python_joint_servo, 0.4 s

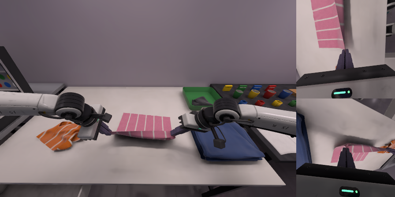R joints 81 60 -93 124 -102 55 -117, 422 -129 926, 22 42 -88, -10 91 41, 2. L joints 112 52 -125 126 -102 59 -16, 424 199 927, 25 -9 -97, -97 1 -25, 2. Torso joints 397. Base. Head 0 40. Camera 155 0 1376, 77 0 -64, 0 -100 0
right.servo_j([1.406, 1.044, -1.628, 2.165, -1.781, 0.955, -2.047])
right.gripper.move(0.002)
left.servo_j([1.960, 0.908, -2.187, 2.193, -1.782, 1.027, -0.277])
left.gripper.move(0.002)
torso.move(0.397)
base.move(0.000, 0.000, 0.000)
head.move(0.000, 0.699)

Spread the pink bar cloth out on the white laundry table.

right.servo_j([1.366, 1.070, -1.652, 2.235, -1.826, 0.957, -1.988])
right.gripper.move(0.005)
left.servo_j([1.888, 0.947, -2.158, 2.263, -1.827, 1.068, -0.233])
left.gripper.move(0.000)
